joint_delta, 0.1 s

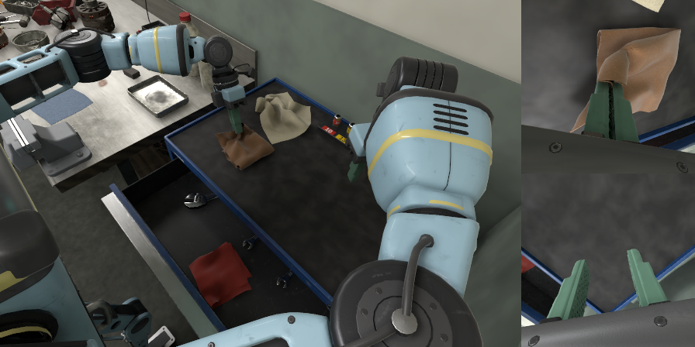R joints 120 35 -101 69 106 -89 -24, 583 -261 322, 5 9 -99, 84 -55 -1, 40. L joints 98 25 -88 63 107 -78 22, 575 116 189, -9 -38 -92, -22 -89 39, 2. Torso joints 497. Base. Camera 188 -381 761, 44 45 -78, 73 -69 1

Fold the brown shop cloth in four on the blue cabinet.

R502501500501500499501500 L491506489502519527495498 B500500500
